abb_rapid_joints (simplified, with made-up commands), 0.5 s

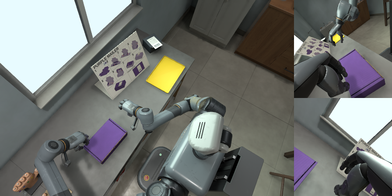R joints 14 31 -53 127 -20 -91 68, 483 -80 155, 25 -6 -97, 96 -14 26, 42, tips 17 18 124, 26 77 125, 6 77 125, -15 75 121. L joints 51 66 -54 76 -61 79 100, 538 223 200, -8 1 -100, 7 100 0, 13, tips 17 -31 123, 25 -60 125, 6 -61 125, -14 -61 121. Torso joints 684. Camera 189 248 1232, 19 -40 -90, -83 -55 6
T_ROB_R: MoveAbsJ [13.7,30.7,-53.2,126.8,-19.9,-90.6,67.5], v10, fine, tool0;
T_ROB_R: g_MoveTo 42.4;
T_ROB_R: Set_thumb [17.2,17.8,123.7];
T_ROB_R: Set_index [26.3,76.8,125.0];
T_ROB_R: Set_middle [5.6,76.6,124.7];
T_ROB_R: Set_ring [-15.1,75.4,121.0];
T_ROB_L: MoveAbsJ [50.7,66.3,-53.7,76.1,-61.0,79.4,99.8], v10, fine, tool0;
T_ROB_L: g_MoveTo 13.1;
T_ROB_L: Set_thumb [16.8,-30.7,123.3];
T_ROB_L: Set_index [24.7,-59.8,124.8];
T_ROB_L: Set_middle [5.6,-60.8,124.7];
T_ROB_L: Set_ring [-13.8,-60.6,121.1];
Set_torso [683.9];

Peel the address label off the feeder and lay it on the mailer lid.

T_ROB_R: MoveAbsJ [-1.0,50.7,-37.4,132.1,-18.8,-71.6,71.5], v300, fine, tool0;
T_ROB_R: g_MoveTo 39.5;
T_ROB_R: Set_thumb [17.2,18.8,123.3];
T_ROB_R: Set_index [26.1,74.2,124.7];
T_ROB_R: Set_middle [5.6,74.6,124.5];
T_ROB_R: Set_ring [-15.4,74.9,120.9];
T_ROB_L: MoveAbsJ [50.7,66.0,-53.8,75.7,-61.0,79.5,99.6], v10, fine, tool0;
T_ROB_L: g_MoveTo 6.4;
T_ROB_L: Set_thumb [16.9,-33.1,124.1];
T_ROB_L: Set_index [24.6,-59.9,124.3];
T_ROB_L: Set_middle [5.6,-60.6,124.5];
T_ROB_L: Set_ring [-14.2,-60.4,121.2];
Set_torso [685.8];
